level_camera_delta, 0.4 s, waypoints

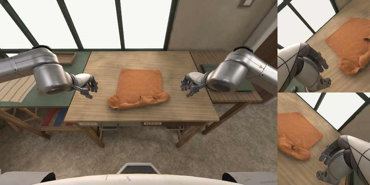R 239 470 364, 0 100 0, -17 0 99, 24, tips 15 30 134, 25 71 135, 6 71 135, -12 71 131. L -231 470 354, 0 100 0, -17 0 -99, 24, tips 15 -31 134, 25 -71 135, 6 -71 135, -12 -71 132. Base. Head 0 53. Camera 1454, 0 80 61, 100 0 0

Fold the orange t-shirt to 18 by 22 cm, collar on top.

R485508506498501499509t499495500i499505500m500506500r500506500 L507509500500501500506t500503500i500497500m500497500r500497500 B500500500
